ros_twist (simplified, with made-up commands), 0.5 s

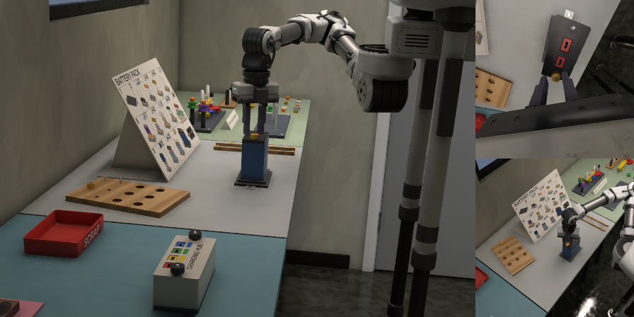R 554 6 149, 0 0 -100, -87 -49 0, 28. Base. Camera 381 1662 548, 12 -95 -28, -99 -14 4

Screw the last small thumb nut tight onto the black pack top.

twist: {linear: {x: 0.205, y: 0.095, z: 0.002}, angular: {x: 0.01, y: 0.00, z: 1.08}}
gripper: {position: 0.032}
cmd_vel: {linear: {x: 0.000, y: 0.000}, angular: {z: 0.000}}
